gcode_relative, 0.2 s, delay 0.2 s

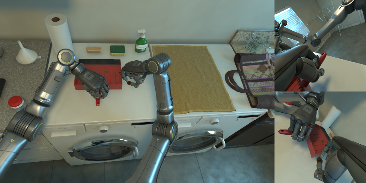R 691 -361 1027, -3 3 -100, 73 68 0, 8, tips 21 36 128, 22 72 130, 8 52 81, -12 49 72, -26 48 65. L 638 -198 978, -13 -21 -97, 54 80 -25, 0, tips 19 -52 145, 23 -50 74, 5 -63 141, -15 -73 145, -33 -76 131. Camera 145 -244 1773, 54 -17 -82, -12 -99 12

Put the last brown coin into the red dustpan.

T1 G91 G1 X29.6 Y32.9 Z0.3 A-0.2 B-0.5 C4.1 S0.0
T1 M100 (thumb) 0.0 0.9 -0.9
T1 M100 (index) -0.5 -1.0 -0.5
T1 M100 (middle) 0.0 0.1 -1.6
T1 M100 (ring) 0.1 1.0 -2.1
T1 M100 (little) 0.6 0.0 -2.0
T2 G91 G1 X0.0 Y0.1 Z0.0
